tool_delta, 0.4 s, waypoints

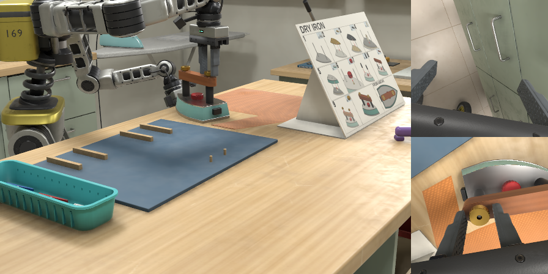R 5 281 1532, 0 100 0, -63 0 78, 36. L -77 555 1989, 33 91 -25, 32 -36 -88, 110. Base. Camera 1316, 0 29 96, 100 2 0

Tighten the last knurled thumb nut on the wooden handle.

R500500500500500501464 L500500500
